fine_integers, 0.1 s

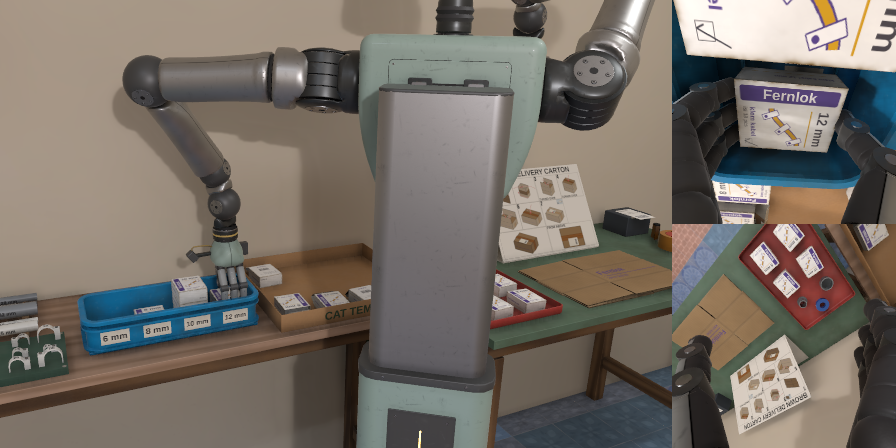R 536 -161 1292, 0 0 -100, 0 100 0, 126, tips 0 -75 145, 23 74 147, 0 74 147, -23 74 147. L 219 507 859, 0 0 -100, 79 62 0, 80, tips 0 53 145, 23 -45 147, 0 -45 147, -23 -45 147. Base. Camera -1098 -35 1488, 93 19 -30, 21 -98 2
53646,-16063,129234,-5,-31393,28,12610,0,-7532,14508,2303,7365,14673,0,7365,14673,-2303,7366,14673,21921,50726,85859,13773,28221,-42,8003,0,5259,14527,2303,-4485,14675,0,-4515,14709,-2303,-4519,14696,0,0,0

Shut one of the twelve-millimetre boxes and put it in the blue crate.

53651,-16098,129203,-4,-31402,24,12610,0,-7528,14510,2303,7360,14675,0,7360,14675,-2303,7360,14675,21869,50591,84197,13755,28211,-22,7717,0,5211,14528,2303,-4485,14675,0,-4515,14709,-2303,-4519,14696,-3,6,-1
